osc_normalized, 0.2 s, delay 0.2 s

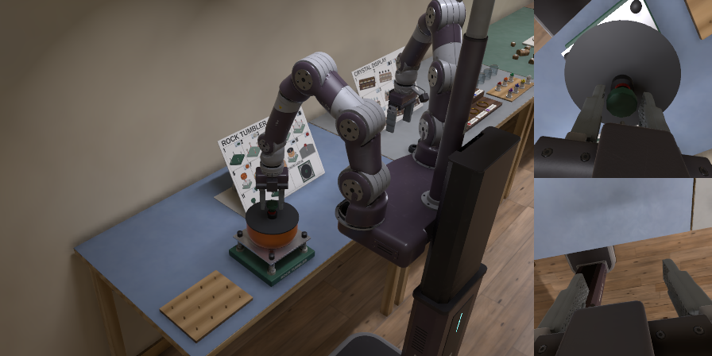R 283 -343 306, -1 0 -100, 0 -100 0, 94. L 358 211 216, -1 0 -100, 72 70 -1, 44. Base. Camera -537 1153 1219, 57 -59 -57, -72 -70 0

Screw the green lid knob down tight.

[-0.002, -0.001, 0.000, 0.000, 0.000, 0.000, -1.00, 0.001, 0.001, -0.004, -0.003, 0.007, 0.005, 0.40, 0.000, 0.000, 0.000]
